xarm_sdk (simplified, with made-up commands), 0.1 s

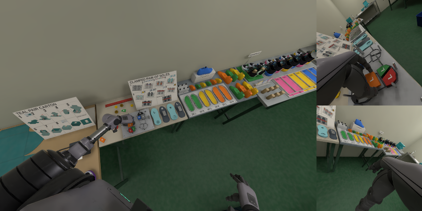R 296 -373 251, 0 0 -100, 100 0 0, 96, tips 15 -12 123, 26 105 124, 5 106 125, -16 106 122, -40 102 103. L 306 376 46, 0 0 -100, -79 62 0, 27, tips 14 -15 124, 22 -70 126, 5 -43 68, -11 -41 61, -27 -38 55. Base. Head 32 64. Camera 213 33 949, 37 23 -90, 53 -85 0
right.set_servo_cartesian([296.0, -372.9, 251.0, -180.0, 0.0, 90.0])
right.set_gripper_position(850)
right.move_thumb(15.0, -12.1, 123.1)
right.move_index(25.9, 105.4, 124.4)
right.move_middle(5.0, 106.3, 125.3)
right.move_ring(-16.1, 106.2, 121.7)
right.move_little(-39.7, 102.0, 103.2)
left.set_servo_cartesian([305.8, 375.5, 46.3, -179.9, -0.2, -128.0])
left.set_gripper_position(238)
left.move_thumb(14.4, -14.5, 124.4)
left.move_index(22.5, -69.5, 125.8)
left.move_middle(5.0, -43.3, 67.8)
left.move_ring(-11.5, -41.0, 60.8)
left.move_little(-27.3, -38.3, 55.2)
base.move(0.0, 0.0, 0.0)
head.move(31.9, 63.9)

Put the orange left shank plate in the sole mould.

right.set_servo_cartesian([296.1, -372.8, 251.0, -180.0, 0.0, 90.0])
left.set_servo_cartesian([306.3, 374.7, 36.3, -179.9, -0.1, -128.0])
left.set_gripper_position(108)
left.move_thumb(15.0, -20.6, 123.4)
left.move_index(21.5, -63.7, 124.7)
left.move_middle(5.0, -43.3, 67.7)
left.move_ring(-11.4, -41.0, 60.7)
left.move_little(-27.1, -38.4, 55.2)
base.move(-0.1, 0.1, 0.0)
